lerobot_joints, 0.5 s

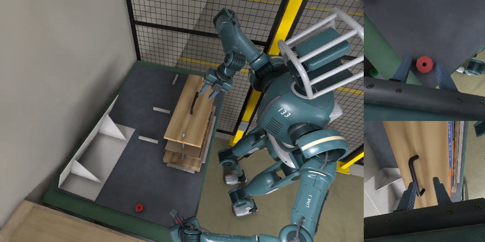R joints 133 37 -97 123 -74 95 14, 369 -135 330, 37 -16 -91, -85 33 -40, 36. L joints 81 53 -99 70 -61 59 -69, 555 301 33, 13 -46 -88, -97 -26 0, 50. Torso joints 367. Base. Camera 591 491 985, -11 -60 -79, -99 16 1
{"right_j1.pos": 132.8, "right_j2.pos": 37.0, "right_j3.pos": -96.8, "right_j4.pos": 123.4, "right_j5.pos": -74.0, "right_j6.pos": 94.8, "right_j7.pos": 14.4, "right_grip.pos": 33, "left_j1.pos": 80.6, "left_j2.pos": 52.8, "left_j3.pos": -99.3, "left_j4.pos": 69.9, "left_j5.pos": -61.4, "left_j6.pos": 58.9, "left_j7.pos": -69.4, "left_grip.pos": 45, "t1.pos": 367.4, "forward.pos": 0.0, "left.pos": 0.0, "turn_left.pos": 0.0}

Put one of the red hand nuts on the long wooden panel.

{"right_j1.pos": 132.8, "right_j2.pos": 37.0, "right_j3.pos": -96.8, "right_j4.pos": 123.4, "right_j5.pos": -74.0, "right_j6.pos": 94.8, "right_j7.pos": 14.4, "right_grip.pos": 33, "left_j1.pos": 80.6, "left_j2.pos": 52.8, "left_j3.pos": -99.3, "left_j4.pos": 69.7, "left_j5.pos": -61.4, "left_j6.pos": 59.0, "left_j7.pos": -69.6, "left_grip.pos": 0, "t1.pos": 367.4, "forward.pos": 0.1, "left.pos": -0.1, "turn_left.pos": 0.0}
